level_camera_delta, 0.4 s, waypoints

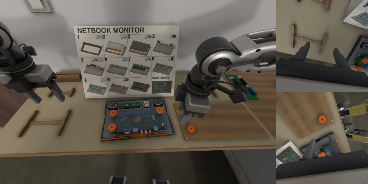R 151 320 198, 0 100 0, -20 0 -98, 39. L -305 291 240, 0 100 0, 100 0 8, 70. Base. Head 4 47. Camera 1256, 0 73 68, 100 0 0

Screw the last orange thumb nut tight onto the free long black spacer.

R525500489500421499500 L500500500 B500500500
